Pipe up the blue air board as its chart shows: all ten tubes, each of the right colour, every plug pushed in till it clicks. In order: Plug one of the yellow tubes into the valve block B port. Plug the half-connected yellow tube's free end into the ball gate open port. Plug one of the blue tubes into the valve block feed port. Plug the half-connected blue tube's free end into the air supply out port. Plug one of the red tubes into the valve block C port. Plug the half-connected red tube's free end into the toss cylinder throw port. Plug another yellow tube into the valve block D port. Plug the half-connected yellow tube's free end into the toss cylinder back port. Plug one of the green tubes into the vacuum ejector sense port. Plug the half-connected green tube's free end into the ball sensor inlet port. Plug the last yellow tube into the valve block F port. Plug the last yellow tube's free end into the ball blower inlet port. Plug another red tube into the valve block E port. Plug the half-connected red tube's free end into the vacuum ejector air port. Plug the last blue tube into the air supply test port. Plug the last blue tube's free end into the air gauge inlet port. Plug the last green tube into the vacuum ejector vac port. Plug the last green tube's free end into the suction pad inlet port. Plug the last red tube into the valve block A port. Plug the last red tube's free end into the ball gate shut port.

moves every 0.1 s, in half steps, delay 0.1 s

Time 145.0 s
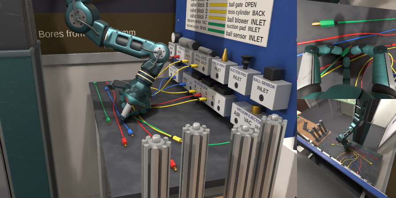C520 R483592468465585539537474589028t500477636i519511637m480511637e449511468

R486506517t500501500m497502501
R491512507
R496512504m499501501
R498514502t500501500
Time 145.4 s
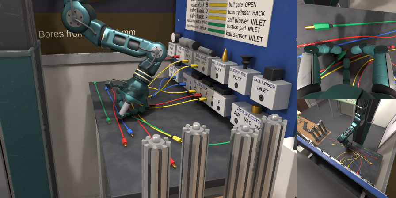C520 R482592470466585540536473589030t500477636i519511637m479512636e448511468

R505512494m499500502
R514512485m499500503
R520512478
R527510475m498501504
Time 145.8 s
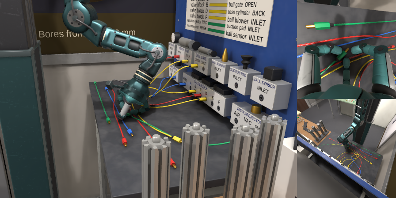C520 R483592469465585540536473589025t500480635i519511637m482510634e451511468

R527510475m496502505
R524508478t500500502i498499500m498501504
R514508485t500499501i498499499m499501502
R503508492t500502500i494497497m502499500
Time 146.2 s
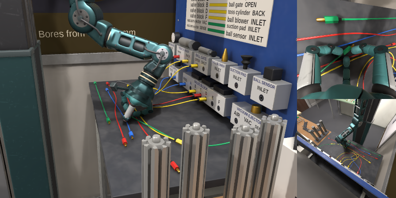C520 R486593465465585540536473589021t500482635i518511637m485508635e454511467

Rt500499502i499500500m498501502
Ri499500501
Rm497502503
Rt500497502
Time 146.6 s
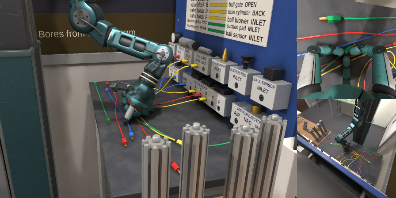C520 R486593465465585539536473589018t500483635i516509636m486508634e454511467

Rt500495502i502501500m494503503
R500508500t500493503m493504504
hold
R502508502t500489503i503502500m489507505
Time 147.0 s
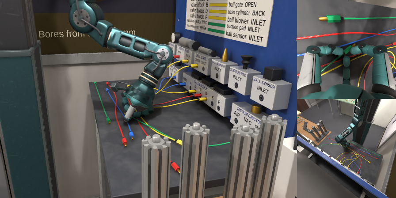C520 R486593465465585539536474589020t500482635i518510636m486508634e454511467

R504506504502500502500t500491503i501501500m490506505
R504504504t500486503i505503500m484509505
R506502503t500491503i501501500m487507505
R506500503t500487502i505503500m483510505
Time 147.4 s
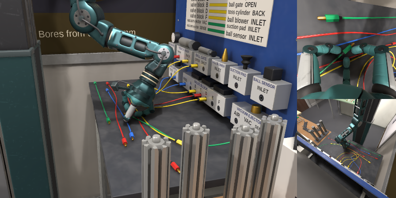C520 R487592465465585539537474589033t500473637i521512637m480512635e454511467

R508500503t500493502i501501500m487508505
R508498503t500489500i506503500m483510504
R508498503t500491500i505503500m484509503
R508496503t500491502i507504503m483510505
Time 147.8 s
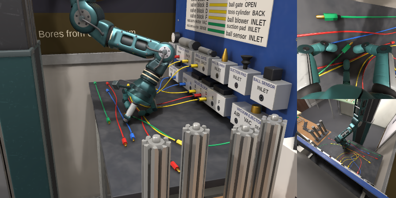C520 R487591466465585540537474589052t500462637i526515637m470517637e454511467

R510496503i504502502
R510496503t500500505i505503506m486508508
R508494503t500505504m489507508
R506488503t500506502m491505508
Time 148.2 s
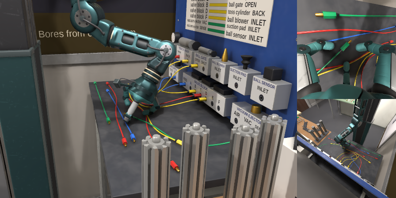C520 R488589466465585540536473589065t500459642i532518642m461523643e455511467

R504484502t500506499i497498497m503498500
R504480496502508502500t500512494i492495494m516491493
R505476490504518504500t500512494i489494494m519489490
R506480479506522505500t500508496i491495497m515491493
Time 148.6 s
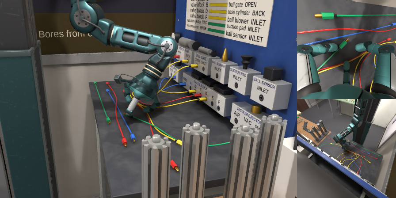C520 R489585466466584543542473586045t500471638i526515638m470517640e454511467

R510488467506522505500t500502498m510494496
R512496463504520504500i495497500
R514502465502516502500t500501500i495497500m505497500
R508504477502510502500t500504500m504497500
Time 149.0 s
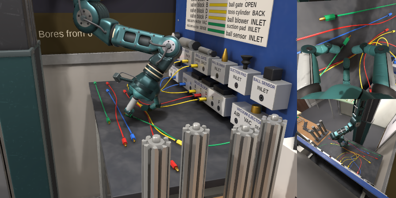C520 R492584459471582550555471578031t500474636i519511637m479512636e459511464

Rt500506500m504498500
R500500500
Rt500501500m501500500
R500498500498500498500t500501499i497498498m503498498
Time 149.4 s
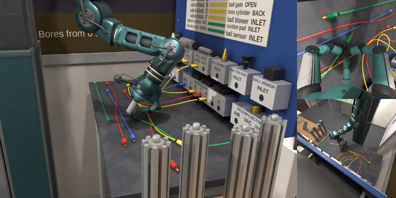C520 R492584458472581551556471577023t500479637i516509637m483510636e460510464

R496490500497498494500t500499500i500500499m501500500
R492480501493494487500t500503499i497498498m504498498
R482474518496490483500t500501501i501501501m499500501
R476476536500488484500t500502500
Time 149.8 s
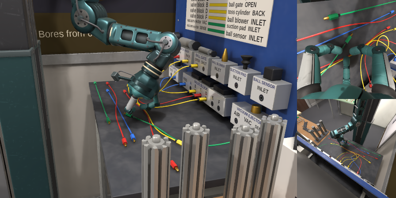C520 R491581459476585547551469580019t500481636i515508635m485509635e452511467

R478508536500488496500
R489546527495490510500
R499562514495494514500
R504556502495498508500
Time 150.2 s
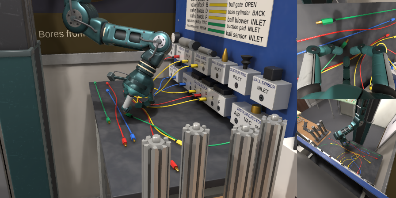C520 R487587465471585544546472585021t500481636i516509637m484509636e451511467

R502542498
R498528500t500502500i498499500m502499500
R498516502500500500500t500505500i496497500m504498500
R498510500
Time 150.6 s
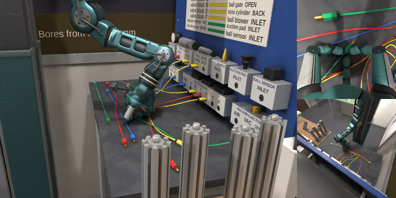C520 R488593465470585543546474585017t500483636i515508637m485509636e455511467

Rt500504501i496497500m504498501
R496510502t500504501i495497500m503498501
R496510502i499500500m503498501
R496512502t500499500m504498500
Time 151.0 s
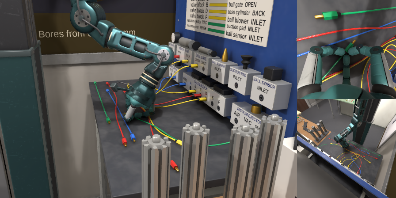C520 R488593464470585543546474585010t500487637i513507637m489506636e455511467

Rm504498500
R496510504m504498500
R496504504t500503498i495497497m503498497
R496496504
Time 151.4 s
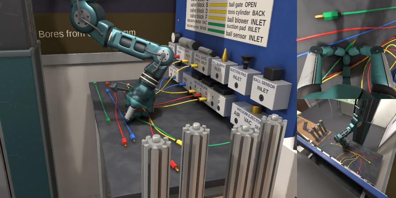C520 R488593464471586543546474585008t500487636i513507636m492505636e455511467

R496484502
R498468502t500503499m503498497
R498454500t500504499i498499499m504497497
R498446502t500504498i498499499m505497496
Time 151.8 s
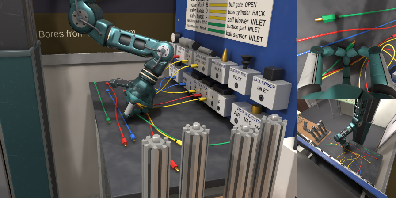C520 R487587465470585543546474585004t500489635i508505633m491505636e452511467

R500462500t500505498i497498499m506496496
Rt500505497i497498498m507496495
R500498500t500506497i497498498m508495494
hold
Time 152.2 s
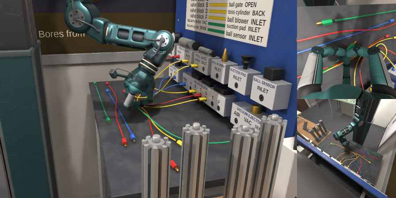C520 R487582465470585543546474585002t500489636i506504633m491505636e451511467

hold
Ri497498499
R500498496t500507496i496497498m510494493
R506488477500506496500t500508495i494497496m511494492
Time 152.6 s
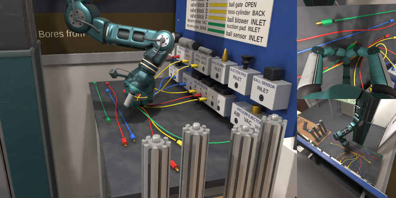C520 R487582464470585543546474585001t500490636i506503633m491505636e451511467

R515482453501514492500t500509494i493496495m513492490
R525490430501522490500t500510493i492495494m514492489
R533502415499528488500t500511493i491495493m515492488
R539510412499534490500t500511492i491495492m515491487
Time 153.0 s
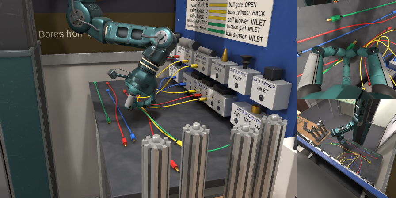C520 R493580451483586547556469577001t500490636i506503633m492505637e454511465

R543512416499536492500t500512491i490494491m516491486
R546508426499538494500t500513491i489494491m517490486
R547504437499538494500t500513490i489494490m518490485
R546500448500538496500i488493490m518489484
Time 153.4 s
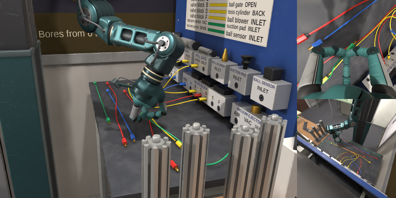C520 R502582436500587550573466559001t500490637i505503634m492505637e464509456

R547496457502538498500t500514489i487493489m519489483
R548492465504538500500t500515489i487492488m520489482
R549488471504536500500t500514489i488493489m519489483
R549486477504536500500
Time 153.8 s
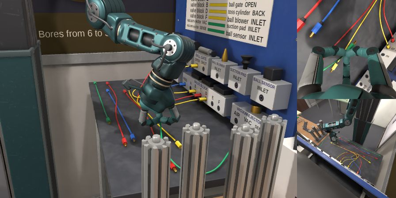C520 R513581428515585550586464536000t500490637i505503634m492505637e473506447

R546486479506538503500
R546484483506538503500
R546480485506538501500
R548478487506538501500
